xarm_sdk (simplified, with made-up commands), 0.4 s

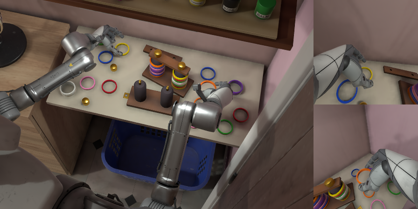R 685 -285 148, 44 53 -72, 75 -66 -3, 38, tips 12 11 134, 16 83 135, 7 47 77, -11 43 68. L 766 119 47, 30 -62 -72, -89 -46 3, 45, tips 12 -8 134, 16 -93 136, 7 -47 80, -11 -44 71. Base. Camera 13 -385 1287, 41 18 -89, 44 -90 2
right.set_servo_cartesian([684.9, -285.4, 147.7, -177.9, -43.9, 47.3])
right.set_gripper_position(309)
right.move_thumb(12.1, 11.3, 134.1)
right.move_index(16.0, 83.0, 135.1)
right.move_middle(6.8, 47.4, 76.8)
right.move_ring(-10.8, 43.5, 67.7)
left.set_servo_cartesian([766.1, 119.4, 47.3, 177.5, -43.5, -60.7])
left.set_gripper_position(370)
left.move_thumb(11.6, -8.4, 134.2)
left.move_index(16.4, -92.7, 135.6)
left.move_middle(6.5, -46.7, 79.9)
left.move_ring(-10.8, -43.5, 70.9)
base.move(0.0, 0.0, 0.0)

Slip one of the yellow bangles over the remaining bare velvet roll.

right.set_servo_cartesian([647.2, -205.5, 185.2, -178.1, -43.8, 42.0])
right.set_gripper_position(282)
right.move_thumb(12.1, 14.1, 134.0)
right.move_index(16.2, 80.9, 134.9)
right.move_middle(6.8, 47.4, 76.7)
right.move_ring(-10.8, 43.5, 67.6)
left.set_servo_cartesian([771.6, 123.7, 29.3, 177.4, -44.1, -57.8])
left.set_gripper_position(371)
left.move_thumb(12.0, -7.7, 134.2)
left.move_index(16.4, -92.8, 135.6)
left.move_middle(6.6, -46.9, 79.5)
left.move_ring(-10.8, -43.7, 70.6)
base.move(0.0, 0.1, 0.0)
